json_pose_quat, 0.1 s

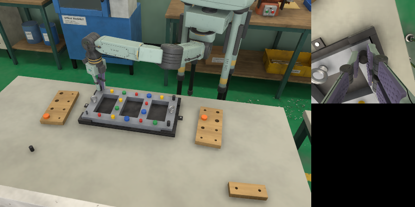R 634 -378 67, 0 0 -100, -99 12 0, 12. Base. Camera 1380 324 806, -67 -34 -66, -46 89 1
{"arm": {"position": [0.634, -0.378, 0.067], "rotation": [0.001, 0.663, -0.749, 0.000], "gripper": 0.012}, "base": [0.000, 0.000, 0.000]}

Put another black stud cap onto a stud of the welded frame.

{"arm": {"position": [0.634, -0.378, 0.058], "gripper": 0.000}}
